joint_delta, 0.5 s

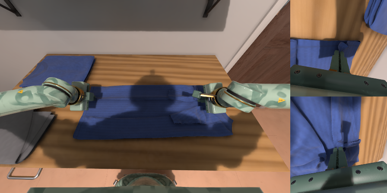R joints 119 64 -126 137 -160 76 -29, 488 -263 799, 53 0 -85, 85 9 52, 2. L joints 83 65 -86 133 67 -87 9, 503 257 787, 51 0 -86, 86 -1 51, 2. Torso joints 187. Base. Head 0 54. Camera 210 0 1209, 58 0 -81, 0 -100 0

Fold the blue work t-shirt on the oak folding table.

R483507490520459510518518 L486509494518481500514518 B500500500 E500499
